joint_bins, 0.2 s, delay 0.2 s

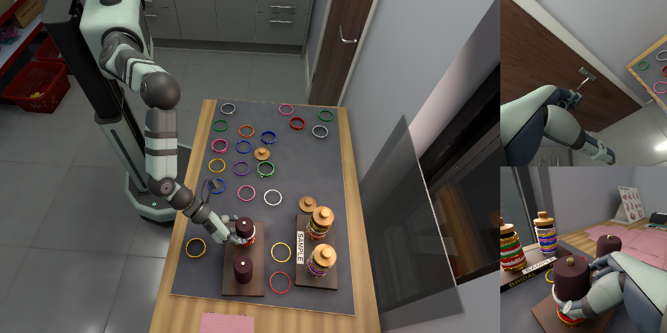R joints 127 54 -61 86 -50 33 40, 350 -708 95, 74 7 -67, 12 -99 3, 36, tips 14 6 105, 12 71 105, 5 38 53, -8 36 47. L joints 153 3 64 78 72 -31 -16, 499 9 432, 0 0 -100, -100 0 0, 81, tips 13 10 103, 18 -89 104, 3 -89 105, -11 -90 102. Torso joints 763. Base. Camera 312 -1023 893, 11 55 -83, 98 -18 1

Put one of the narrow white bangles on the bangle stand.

125 131 134 126 130 128 126 65 128 128 128 128 128 128 128 128 128 128 128 128 128 128 128 128 128 128 128 255 128 128 128 128 128 128 128 128 128 128 128 128 128 128 128 128
